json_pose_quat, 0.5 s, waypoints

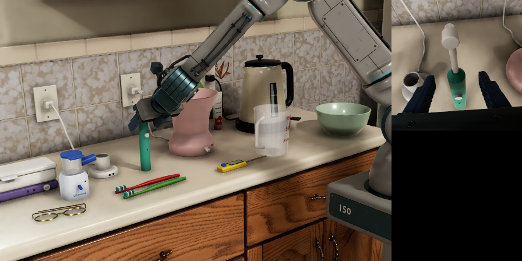R 430 -512 130, -1 -82 -58, -100 1 1, 61. Camera 1090 682 492, -54 -79 -27, -82 57 -3
{"arm": {"position": [0.430, -0.512, 0.130], "rotation": [0.329, 0.627, -0.629, 0.320], "gripper": 0.061}}

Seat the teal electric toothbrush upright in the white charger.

{"arm": {"position": [0.430, -0.533, 0.116], "rotation": [0.329, 0.627, -0.629, 0.321]}}
